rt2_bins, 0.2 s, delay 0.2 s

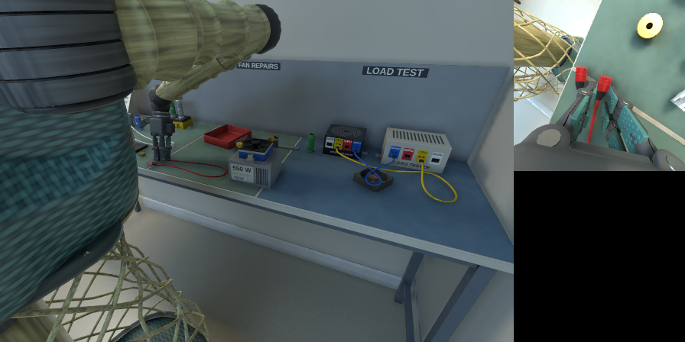R 435 296 874, -29 -14 -95, 85 42 -32, 18. Base. Camera -29 -564 1318, 67 54 -50, 62 -78 -2

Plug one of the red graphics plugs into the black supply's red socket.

0 127 128 128 138 108 127 219 128 128 128
